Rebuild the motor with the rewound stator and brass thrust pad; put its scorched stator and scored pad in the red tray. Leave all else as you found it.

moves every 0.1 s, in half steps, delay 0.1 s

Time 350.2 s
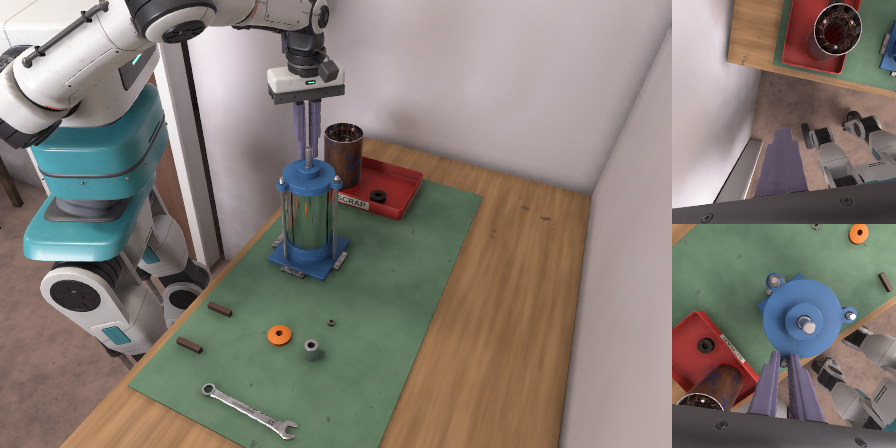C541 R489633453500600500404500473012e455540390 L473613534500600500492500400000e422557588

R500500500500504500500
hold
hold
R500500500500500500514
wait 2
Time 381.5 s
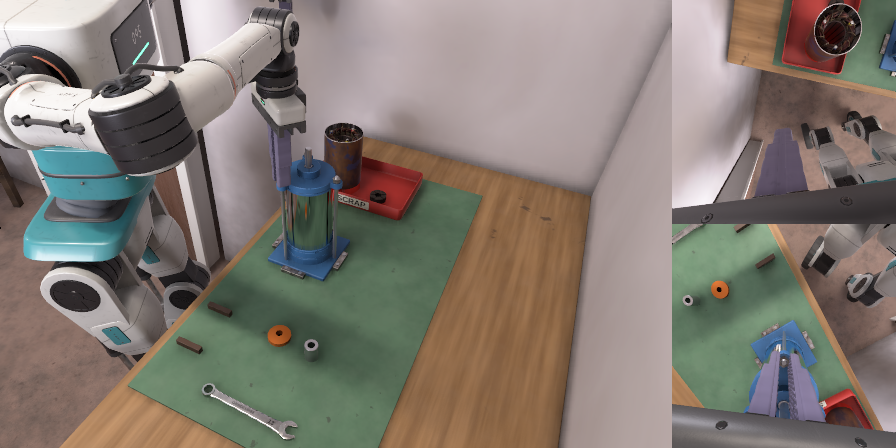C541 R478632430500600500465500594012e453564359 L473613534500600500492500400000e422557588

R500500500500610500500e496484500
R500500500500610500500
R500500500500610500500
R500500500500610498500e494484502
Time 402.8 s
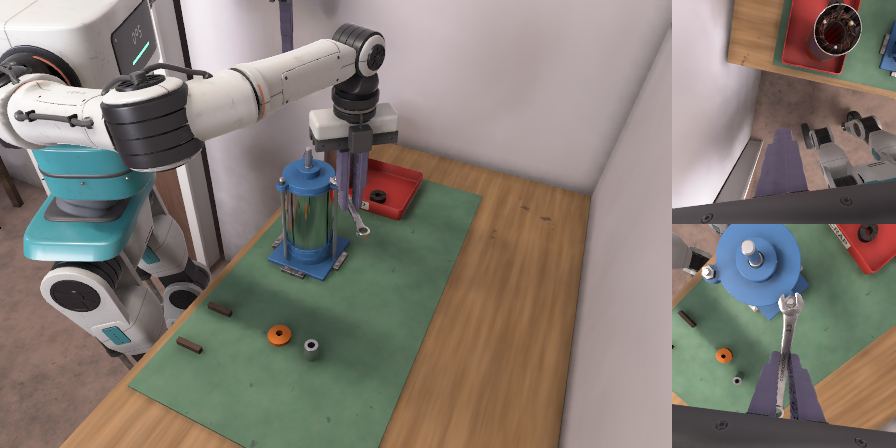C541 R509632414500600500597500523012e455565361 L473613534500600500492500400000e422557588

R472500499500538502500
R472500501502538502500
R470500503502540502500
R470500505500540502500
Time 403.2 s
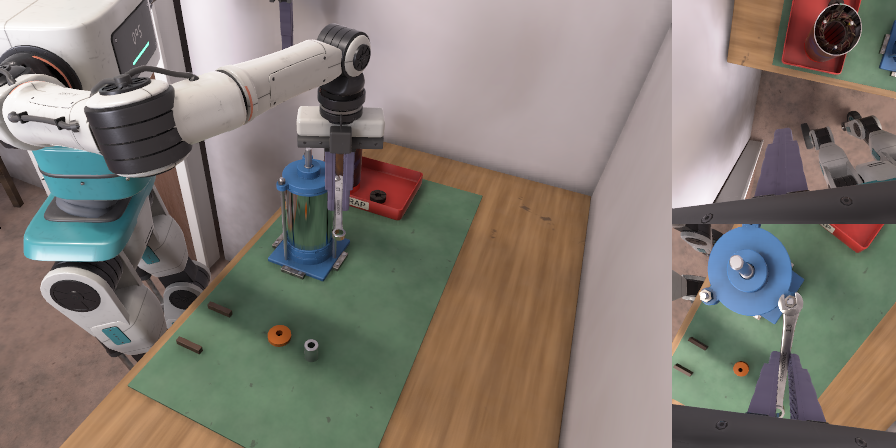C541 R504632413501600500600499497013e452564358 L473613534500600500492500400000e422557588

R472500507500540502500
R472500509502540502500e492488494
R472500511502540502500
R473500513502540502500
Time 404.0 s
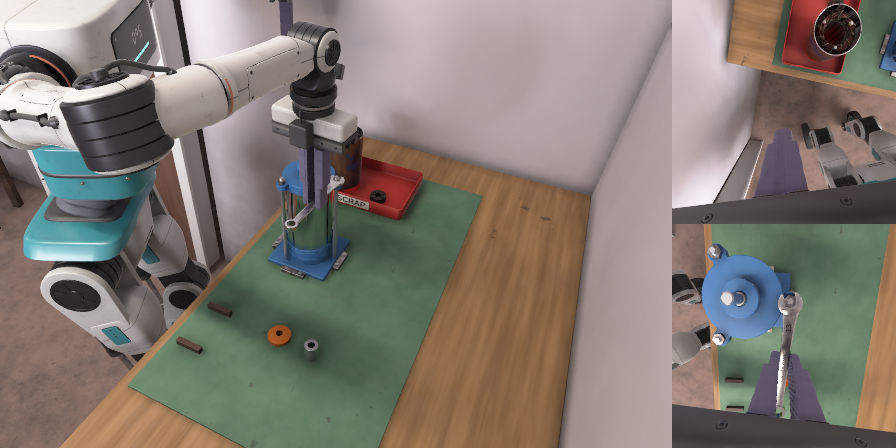C541 R494632415501600499584499445013e449561355 L473613534500600500492500400000e422557588

R477500523502538504500
R485500517502526504500
hold
hold
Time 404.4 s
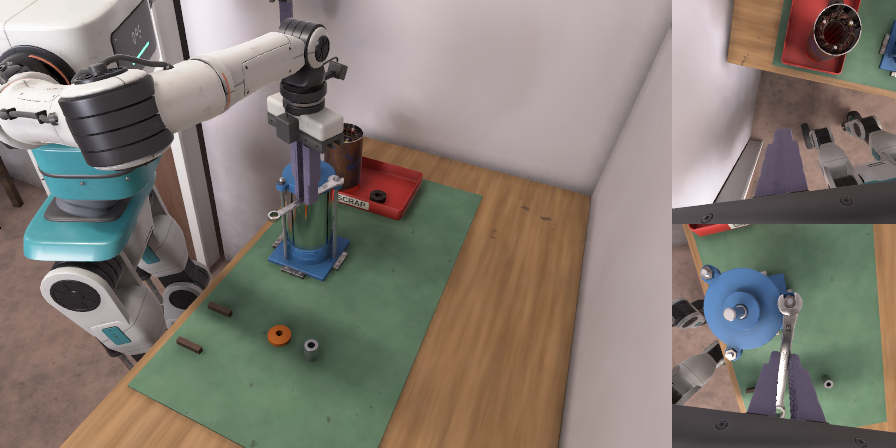C541 R490632418501600499570499429013e449560356 L473613534500600500492500400000e422557588

R500500504502496502500
R502500498502488502500
R495500484502490502500
R487496471
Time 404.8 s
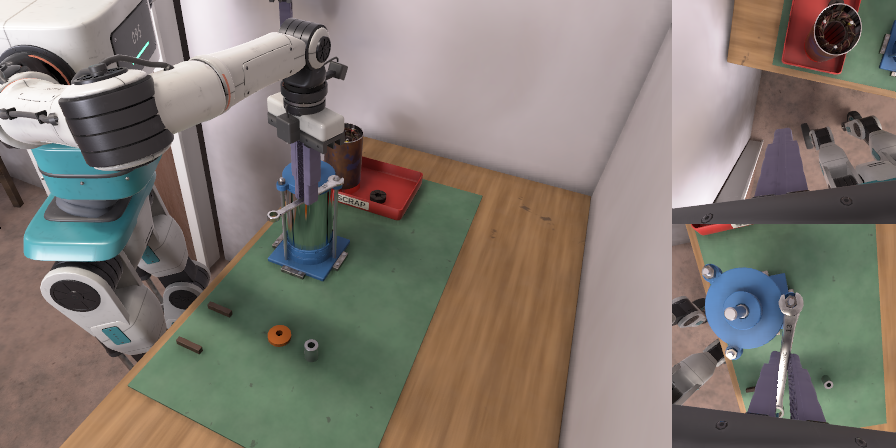C541 R491632418500600500572500431012e449561355 L473613534500600500492500400000e422557588

R483476473500492500500
R485458481500484500500
R485466487498476500500
R483486487498470500500e485494489
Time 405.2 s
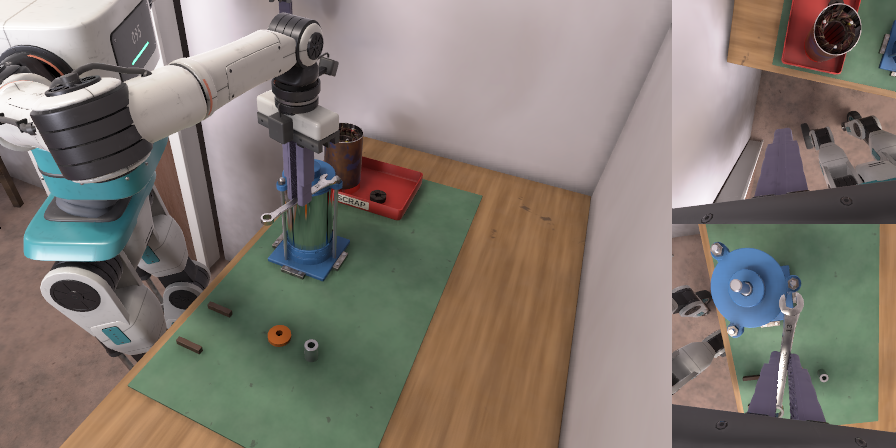C541 R487627412500600500577500437012e445561350 L473613534500600500492500400000e422557588

R481496487500466500500e483498485
R481498487500464500500
R481500487500464500500
R479502487500466502500
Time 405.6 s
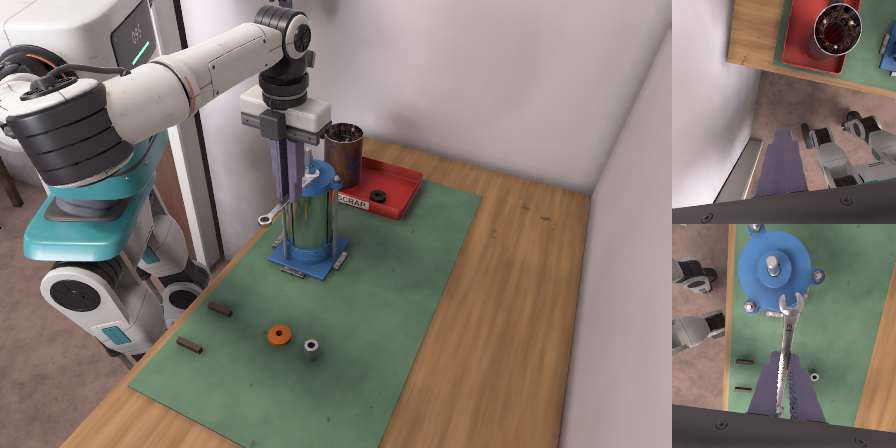C541 R484625409500600500591500458012e441560347 L473613534500600500492500400000e422557588

R481502487500466502500
R481504489500468500500
R486512491500476500500
R490518492500484500500
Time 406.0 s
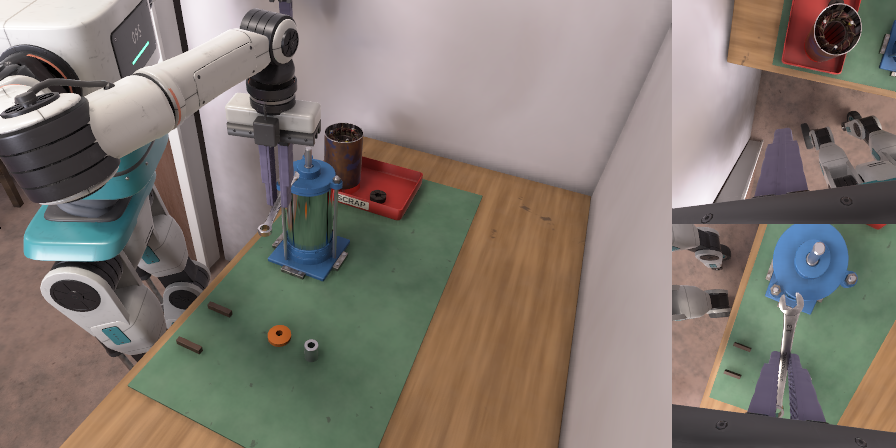C541 R479626407500600500599500483012e438563344 L473613534500600500492500400000e422557588

R496524496500490500500
R498524500
R500516500
hold
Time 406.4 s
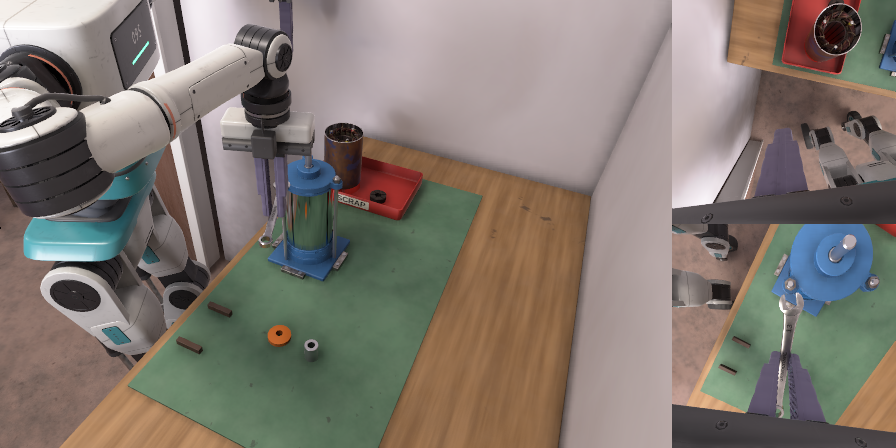C541 R478631406500600500600500492012e437565342 L473613534500600500492500400000e422557588

hold
hold
R498498506500504500500
R498500510500506500500
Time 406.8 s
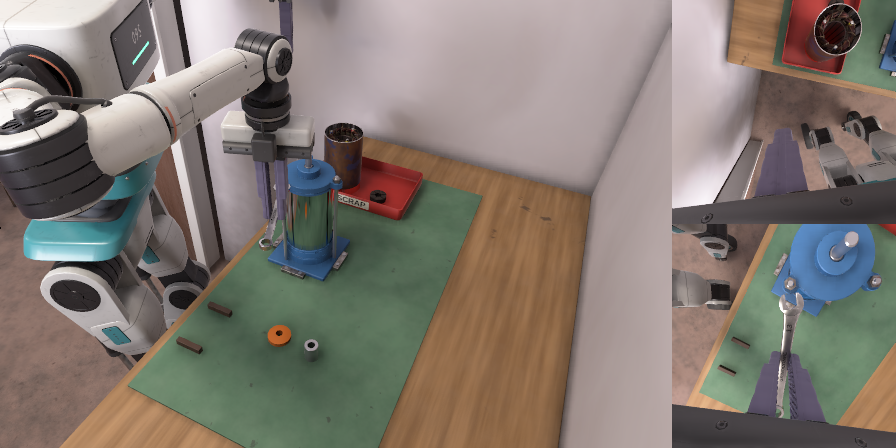C541 R478632406500600500600500491012e437565342 L473613534500600500492500400000e422557588

R497500514
R497500514
hold
R500500504
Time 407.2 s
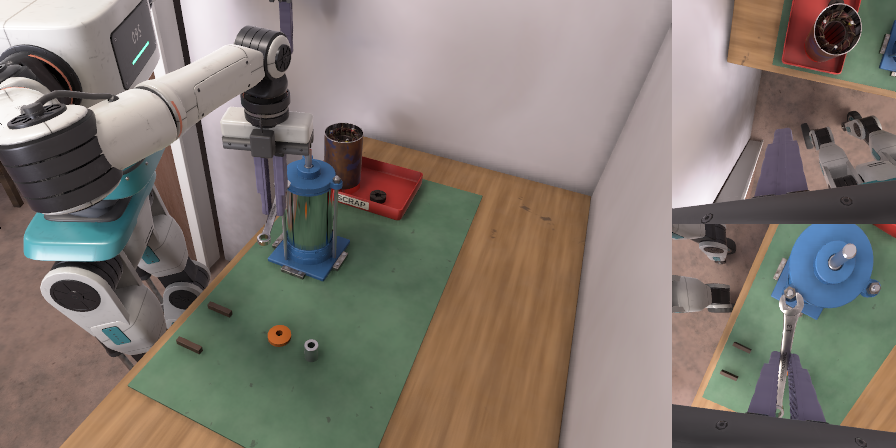C541 R477632409500600500599500489012e439565344 L473613534500600500492500400000e422557588

hold
hold
R498500508
R495502516500504500500e506490510
R489502515500516500500
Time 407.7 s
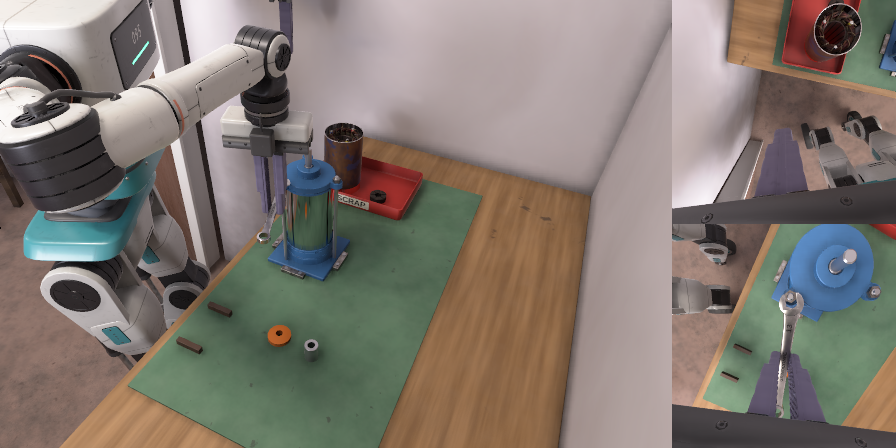C541 R477632410500600500599500488012e440565344 L473613534500600500492500400000e422557588

R480498509500530500500
R476498507502536500500
R476498509502538500500
R476498511502538500500
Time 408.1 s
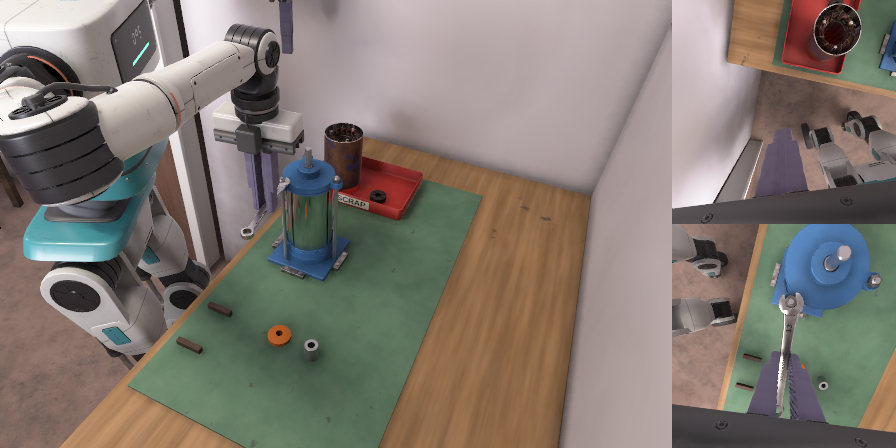C541 R473632412501600499595499468012e439563345 L473613534500600500492500400000e422557588

R479498513502538502500
R479498515502538502500
R479498517502538500500
R479498519502538500500e500486506
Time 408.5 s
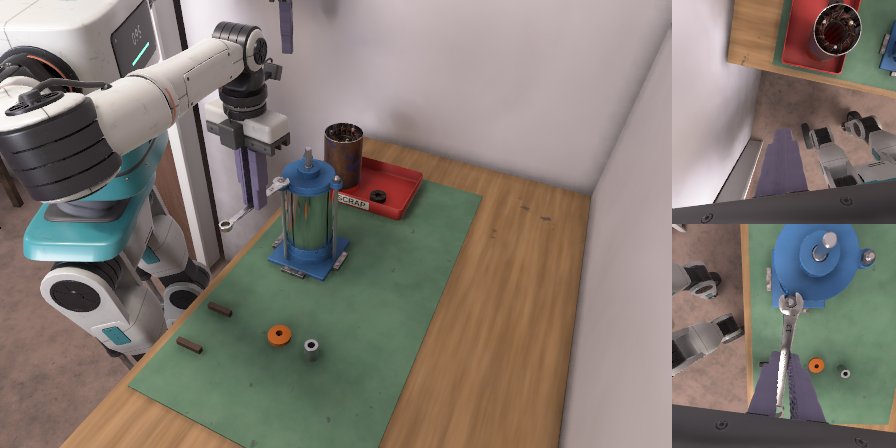C541 R468632414500600499582499443012e439562345 L473613534500600500492500400000e422557588

R481498519502538500500e502484508
R483498521502540502500
R483498523502540502500
R485498525502540500500
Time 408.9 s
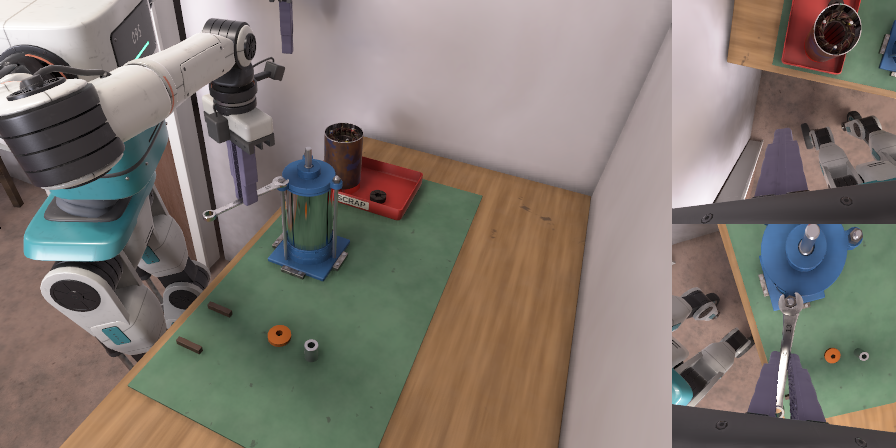C541 R464632417500600499564499423013e440559346 L473613534500600500492500400000e422557588

R485498525502540500500
R487498527502540500500
R489498527502540500500
R491498528502540500500
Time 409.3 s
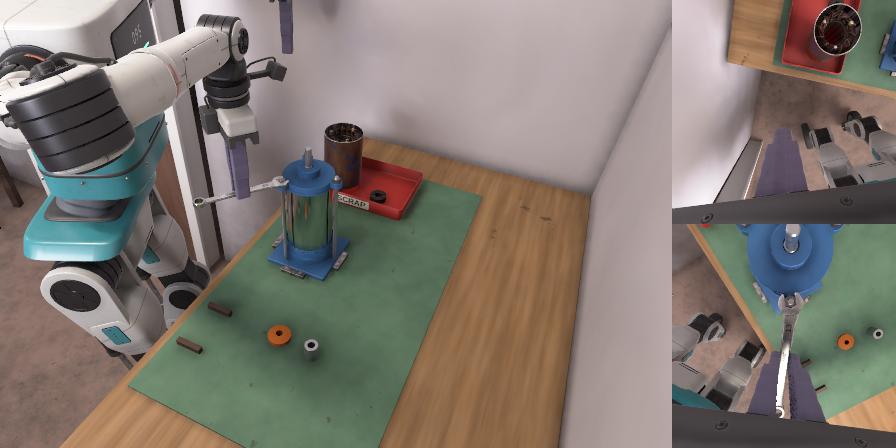C541 R461632421501600499541499409013e442557349 L473613534500600500492500400000e422557588

R493498530502542502500e511482520
R495498530504542502500e509480522
R497498530504542500500e509484522
R499498530502542500500
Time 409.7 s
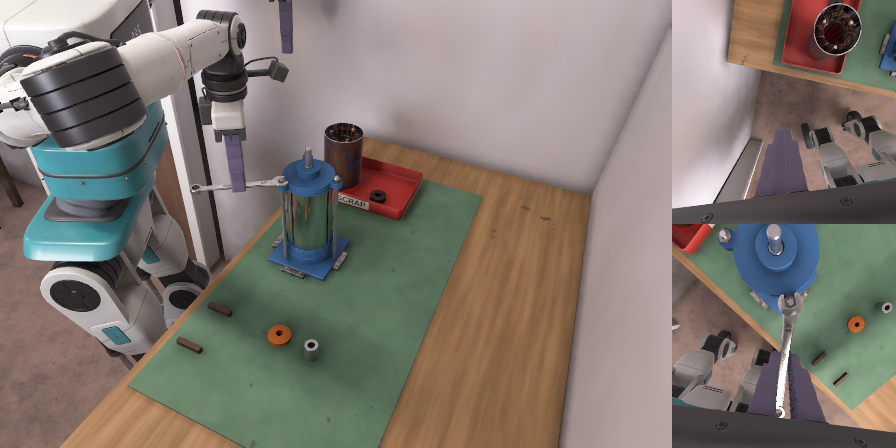C541 R459632426500600499515499401013e444554354 L473613534500600500492500400000e422557588

R501498532502542500500
R503498532504544500500
R505498532504544500500
R507498532504544500500
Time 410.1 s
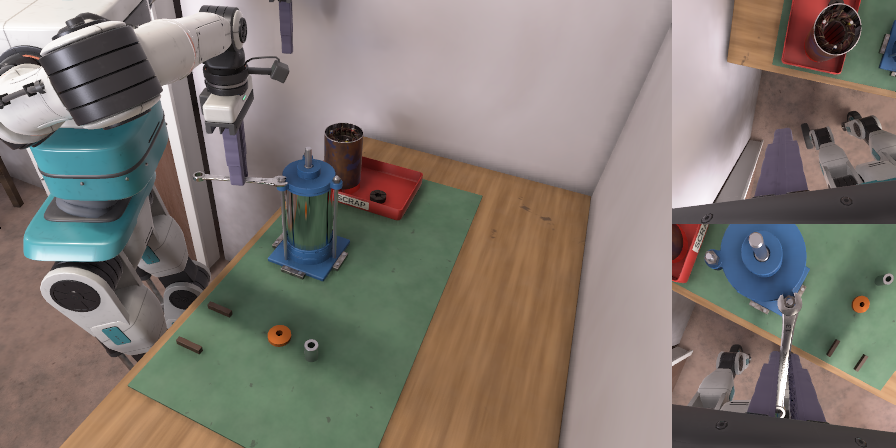C541 R459632431500600499488499401013e447551359 L473613534500600500492500400000e422557588

R509498532504542500500
R507498524504528500500
R507498514
R506498510504510498500
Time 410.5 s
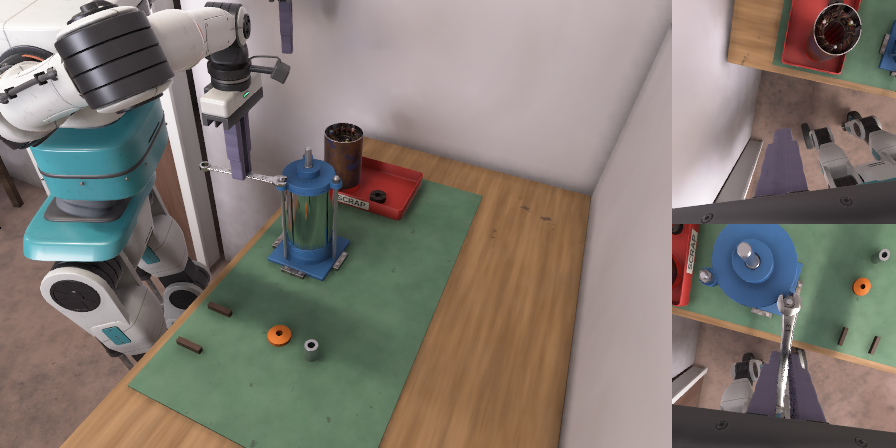C541 R459632435499600499470498405013e449549363 L473613534500600500492500400000e422557588

hold
hold
R504498502504498498500
R500498496504490498500
R484498495502492500500
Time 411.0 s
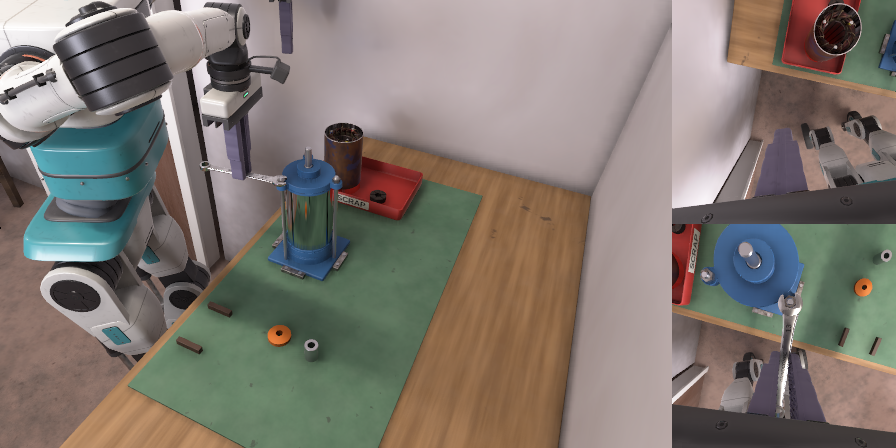C541 R459632435500600500472500404013e449549363 L473613534500600500492500400000e422557588

R470496495500496500500
R478478501498492500500
R496462506498484500500
R512468509500474500500
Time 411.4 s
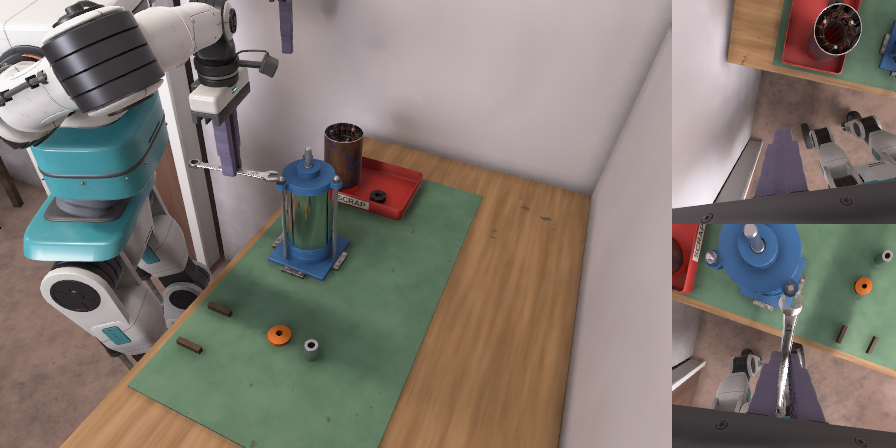C541 R455629435500600500478500402012e447549361 L473613534500600500492500400000e422557588

R521484511500468500500e506498510
R525496513500466502500e513502515
R527498515500464500500
R527498515500464498500
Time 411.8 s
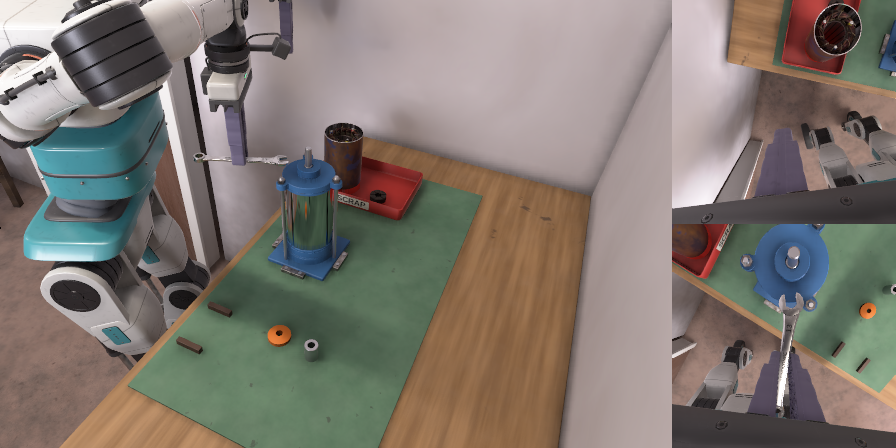C541 R460626437499600500502500400012e449548363 L473613534500600500492500400000e422557588

R525500513500464498500
R525500513500464500500
R523502513502468500500
R518512509502476500500
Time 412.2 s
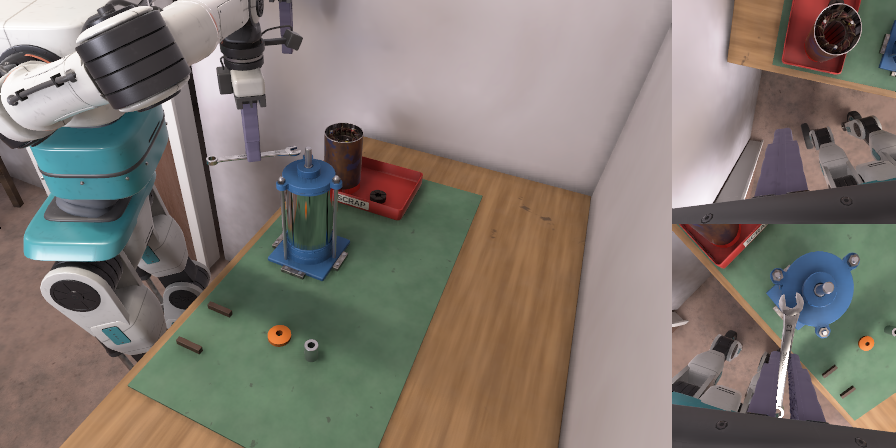C541 R465626440500600500529500404012e452550367 L473613534500600500492500400000e422557588

R510522506500486500500
R504526502500494500500
R500524500
R498516500
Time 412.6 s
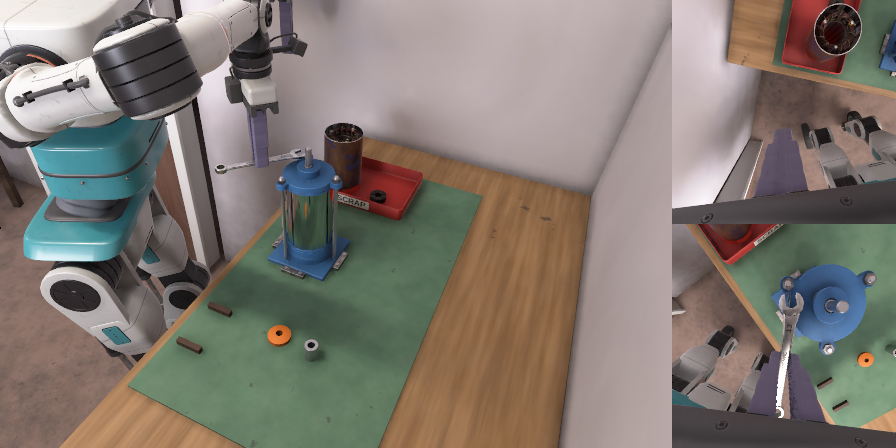C541 R467630441500600500539500408012e454553368 L473613534500600500492500400000e422557588

hold
hold
hold
R506500502500496500500
R512500503500494500500
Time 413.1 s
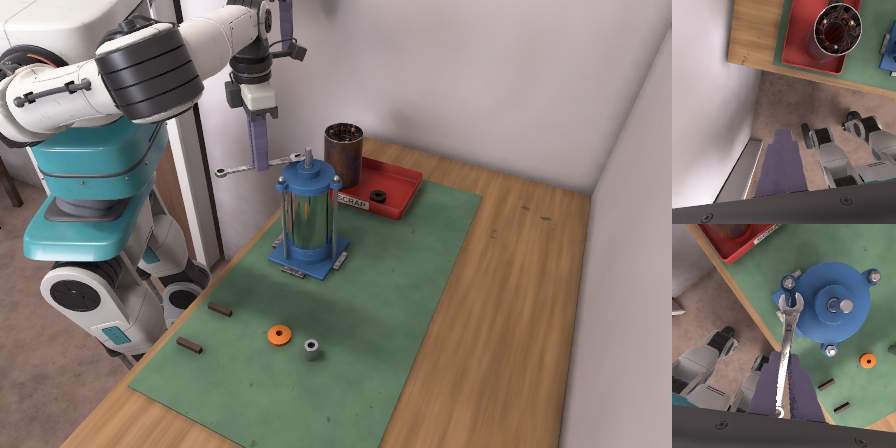C541 R467632442500600500538500408012e455554368 L473613534500600500492500400000e422557588

R514500505
R512500507
R508500508
hold
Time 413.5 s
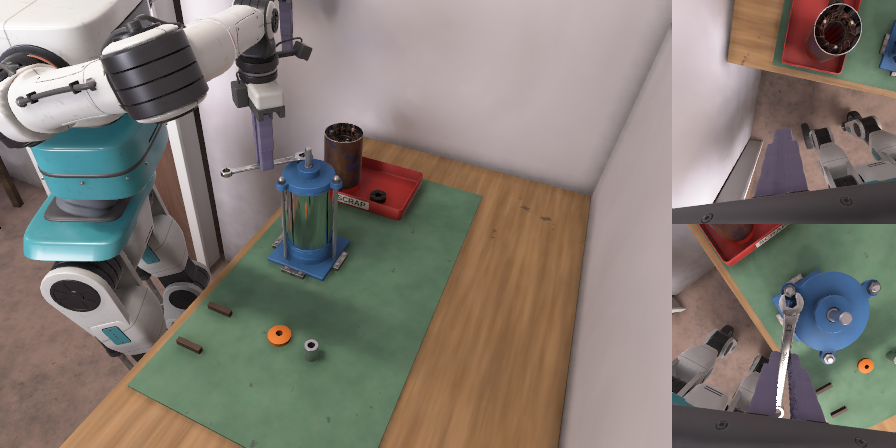C541 R470632443500600500541500409012e456555369 L473613534500600500492500400000e422557588

hold
hold
R506500506
R513500511500502500500
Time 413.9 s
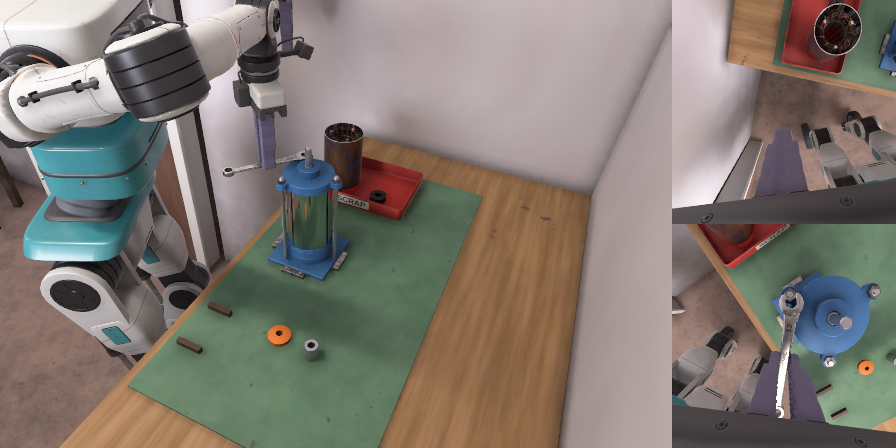C541 R470632443500600500541500409012e456555370 L473613534500600500492500400000e422557588

R507500518500514500500
R497500520500528498500
R495500524500536498500e503482524
R497500524500538500500
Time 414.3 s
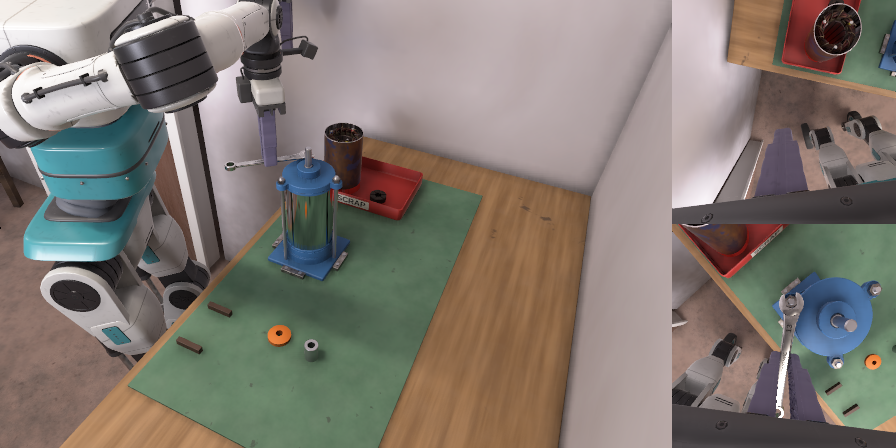C541 R471632447500600500528500404012e458554373 L473613534500600500492500400000e422557588

R499500526500536500500
R501500526502536500500
R501500526502538498500
R503500526502538498500
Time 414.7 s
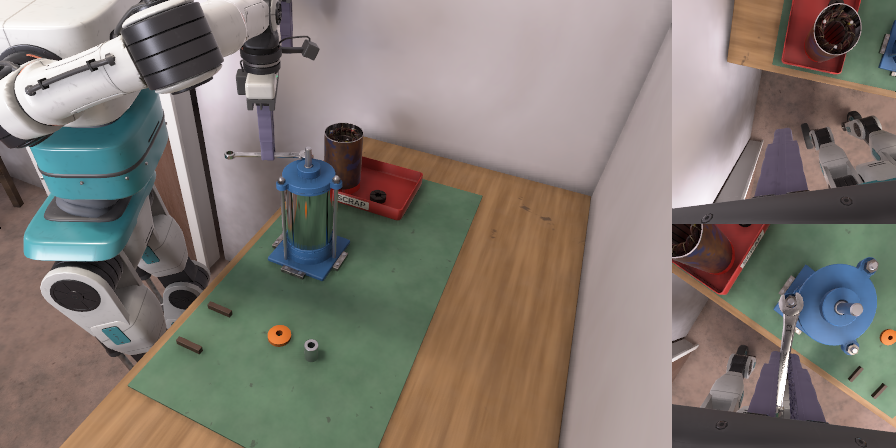C541 R470632452500600499501499400012e458551379 L473613534500600500492500400000e422557588

R505498526502538498500
R507498528502538500500
R509498528502540500500
R511500526502540498500
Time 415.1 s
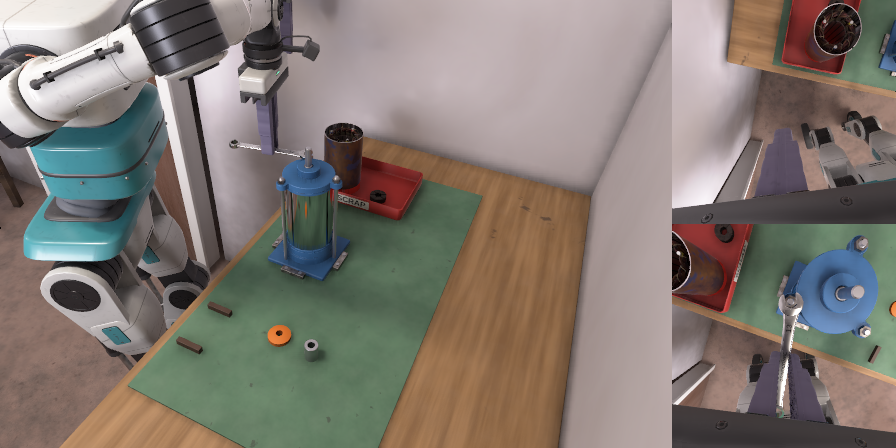C541 R470632457499600499475499403012e459550384 L473613534500600500492500400000e422557588

R513500525500540498500
R515498525500540498500
R517498525502540498500
R517498523502540498500
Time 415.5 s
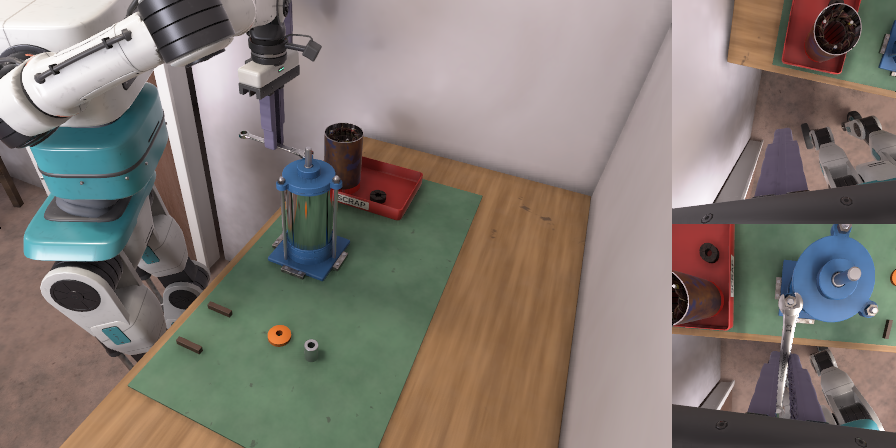C541 R472632462499600499450499413013e460548390 L473613534500600500492500400000e422557588

R519498523502540498500
R521498523502542498500e497490522
R523498521502542498500e495488522
R525498519502542498500
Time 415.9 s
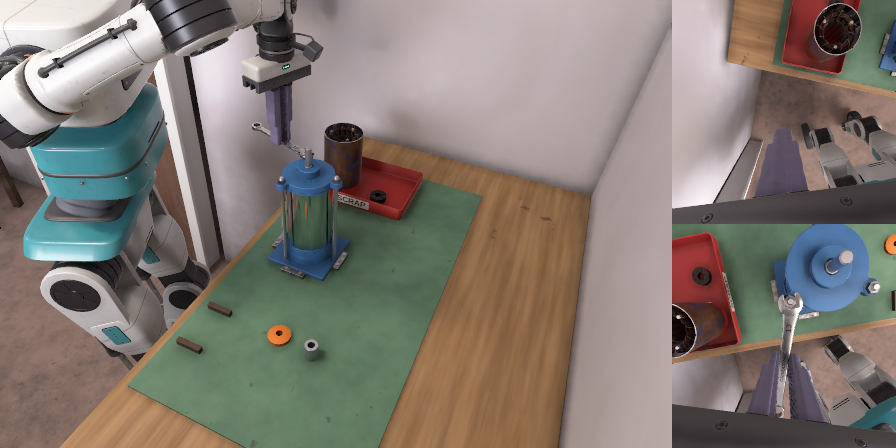C541 R475632466499600499429498430013e460547395 L473613534500600500492500400000e422557588

R527498519502542496500
R529498517502542496500
R529498515502544496500
R531498513502544496500
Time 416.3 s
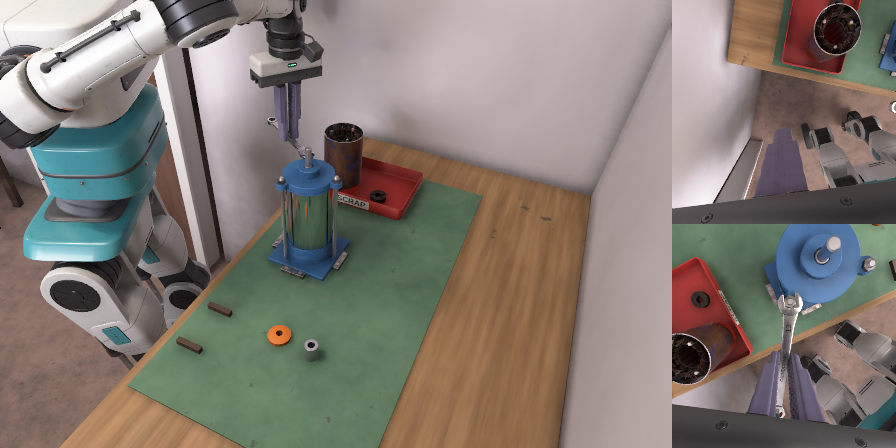C541 R479632469499600499413498451013e460546399 L473613534500600500492500400000e422557588

R533498513502544496500
R533498511502542496500
R524498507502530496500
hold
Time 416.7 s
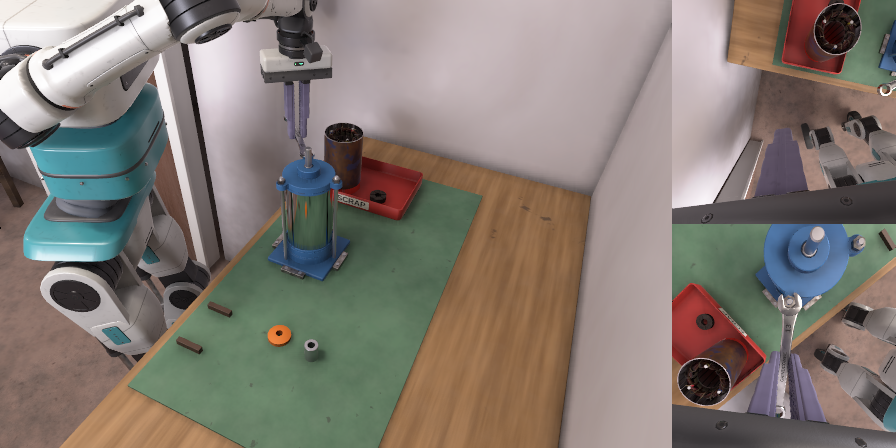C541 R483632471498600499404498474013e460546403 L473613534500600500492500400000e422557588

hold
R504498500502498496500
R496498500502488496500
R487498513500488498500
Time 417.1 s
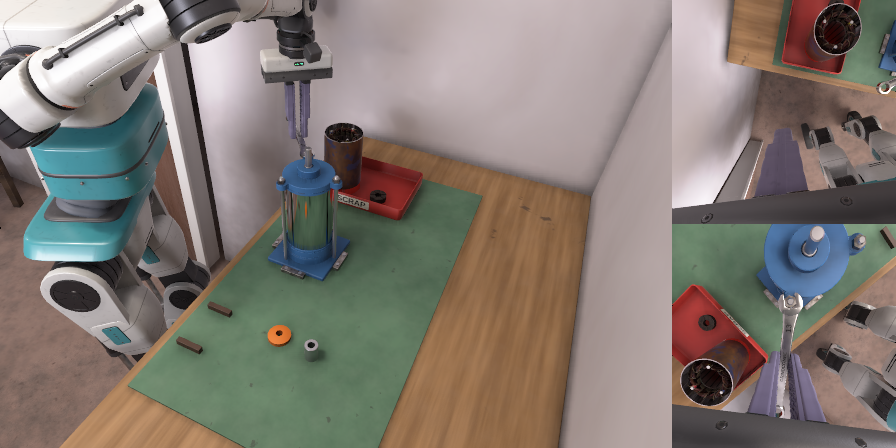C541 R483632471500600500404500472013e460546403 L473613534500600500492500400000e422557588

R479494525
R483468513500496500500
R489438488500496500500
R494430454500492500500
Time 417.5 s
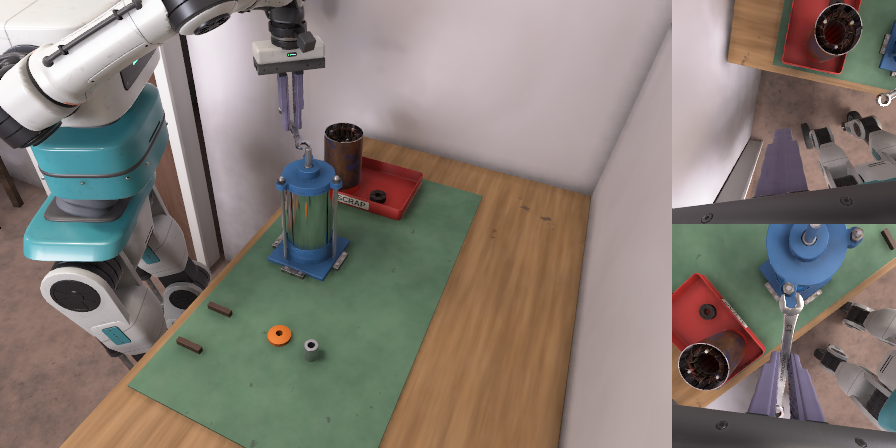C541 R479627474501600500405500467012e459544404 L473613534500600500492500400000e422557588

R495440428500486500500
R492462410500484502500
R492484400498482502500
R491504398498482502500
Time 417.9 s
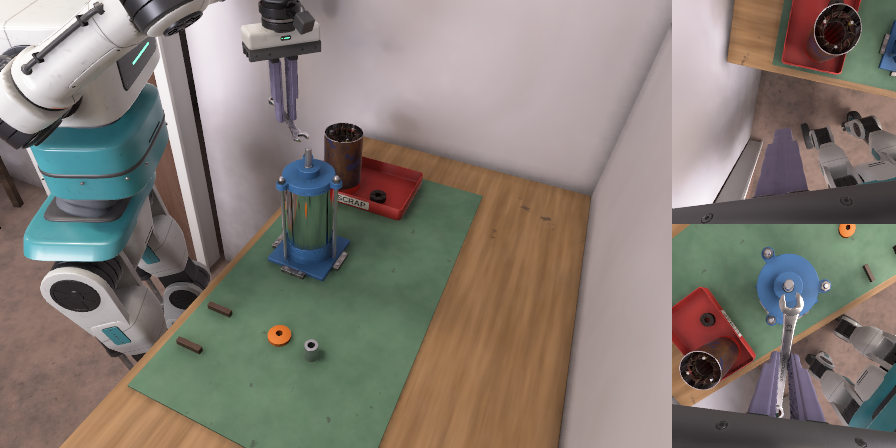C541 R478616457501600500409501458012e454539389 L473613534500600500492500400000e422557588

R491516398498482500500
R492526400498482500500
R492532402500482500500
R494536402500482502500
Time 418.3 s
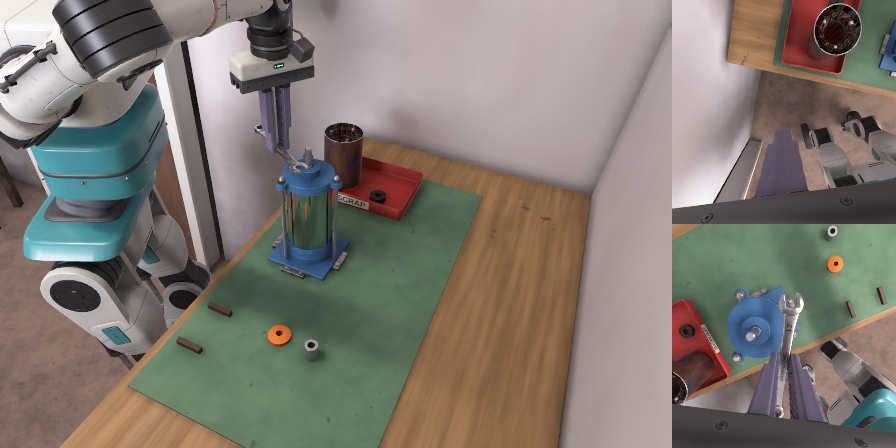C541 R476620435501600500416501445012e449543368 L473613534500600500492500400000e422557588

R494538404498484500500e461534426
R492546408498484500500e459534434
R492552414498484500500
R492558416498484500500
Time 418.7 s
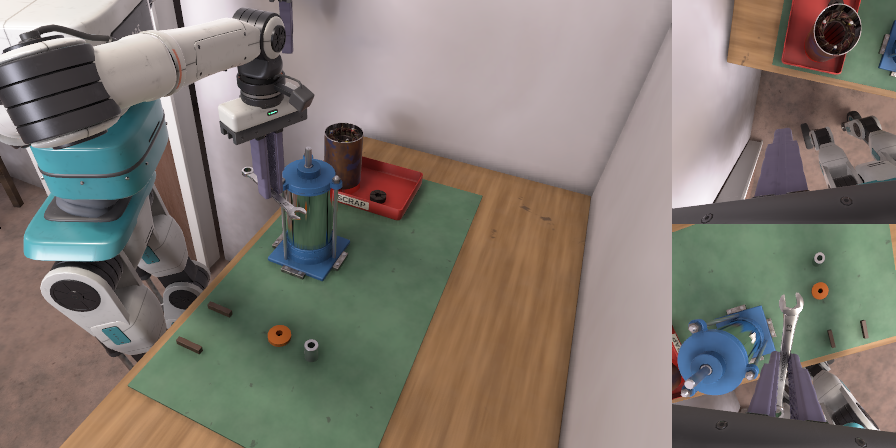C541 R475630414500600501424501435012e440552350 L473613534500600500492500400000e422557588

R494560418498486500500
R494562418500486500500
R494562418500486500500
R492562418498486500500
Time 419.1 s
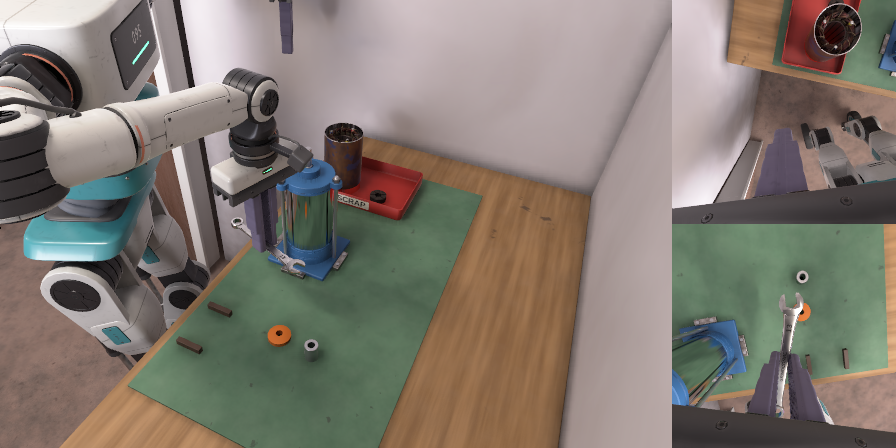C541 R474644396500600501432501427012e430563338 L473613534500600500492500400000e422557588

R494560418498486500500
R494560418498486500500
R494562418500484500500e449550476
R494562418500484498500e447544480
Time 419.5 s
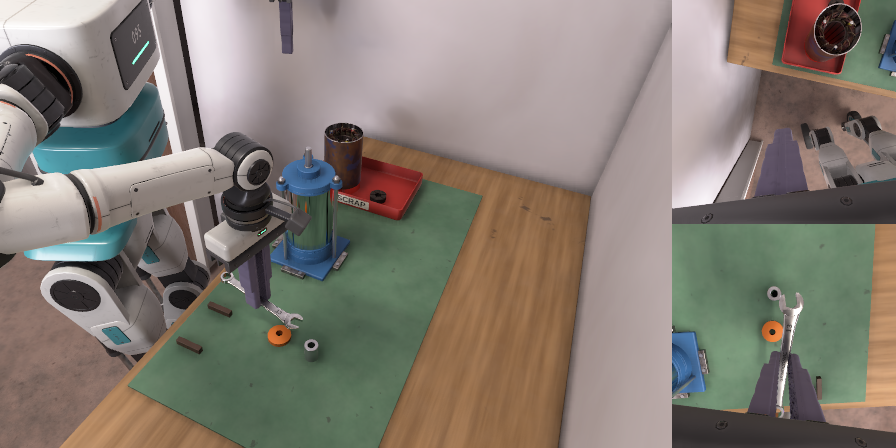C541 R472657378500600500441500419012e418574330 L473613534500600500492500400000e422557588

R494560416498486498500e453532484
R494558418498486498500
R492560420500486500500
R495560422500486500500
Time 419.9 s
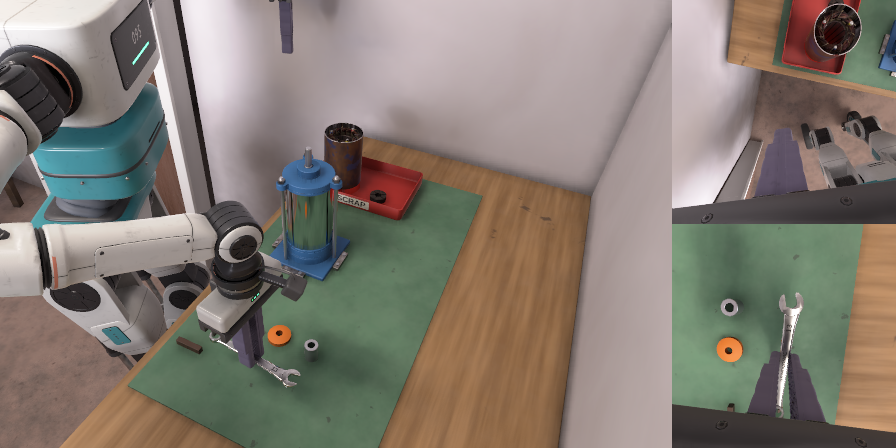C541 R471671359500600500450500413012e408582326 L473613534500600500492500400000e422557588

R495556430498486500500
R496544456
R499532482500498498518
R500518496
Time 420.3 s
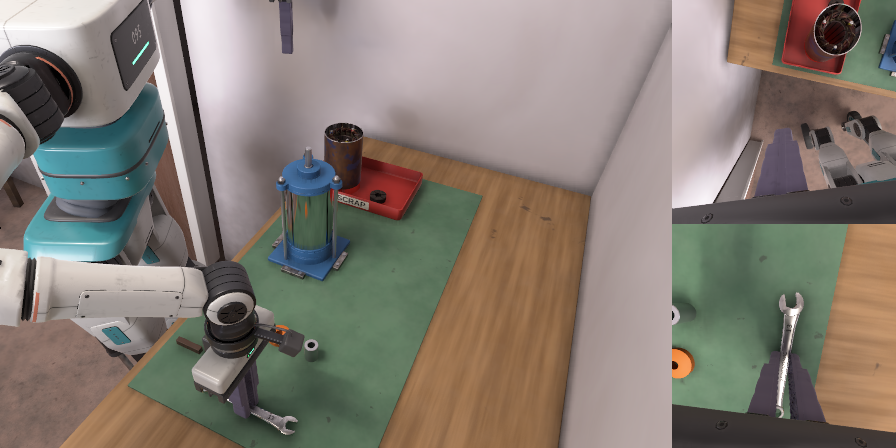C541 R470683347500600500457500410012e405584326 L473613534500600500492500400000e422557588

hold
R500502500498500500500
hold
R500500502
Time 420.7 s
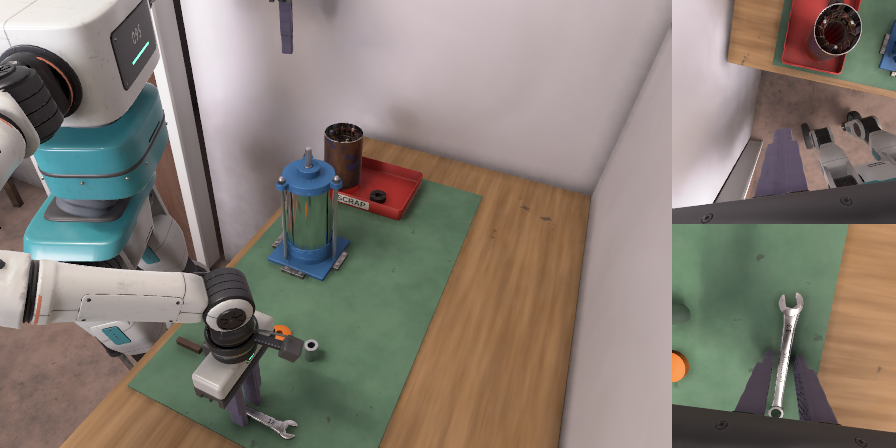C541 R470684347500600500457500410030e405584326 L473613534500600500492500400000e422557588

hold
hold
hold
R502482506
R505466518500500500509
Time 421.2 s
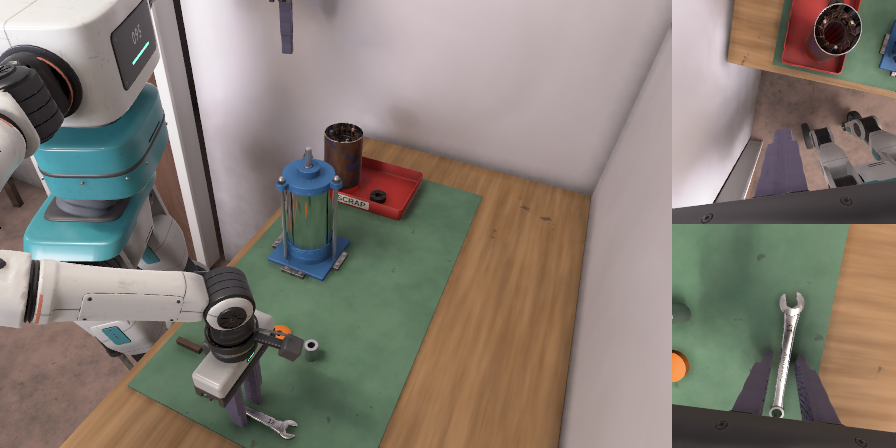C541 R470684347500600500457500410030e405584326 L473613534500600500492500400000e422557588

R512470546
R519480571500500500517
R522486585
R524488589500500500525
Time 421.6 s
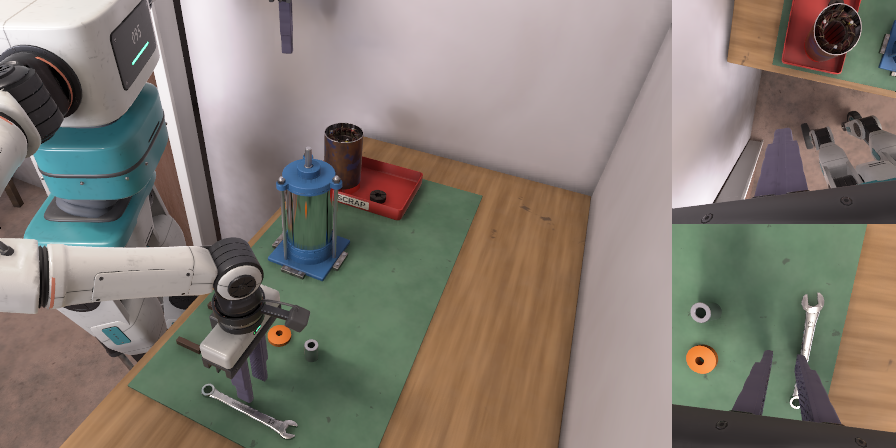C541 R472678356500600499457500410030e409583327 L473613534500600500492500400000e422557588

R524490589
R522490583502500500530
R517492569
R512494551
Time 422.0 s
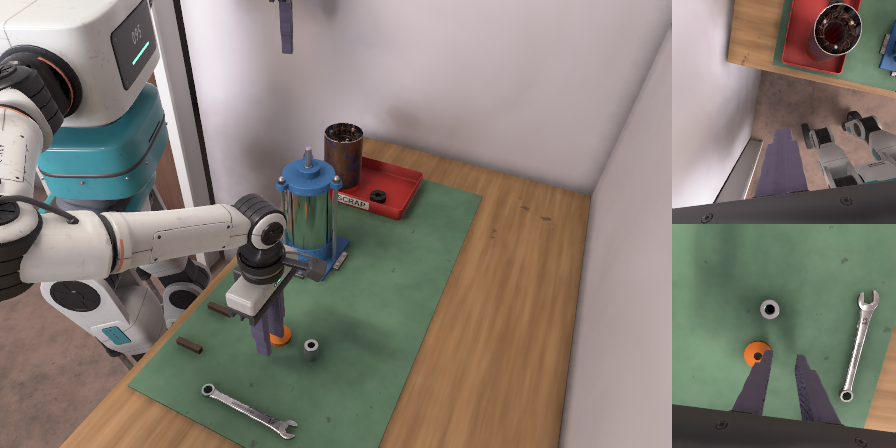C541 R477675376500600499457499410030e423581331 L473613534500600500492500400000e422557588

R507496530
hold
hold
hold
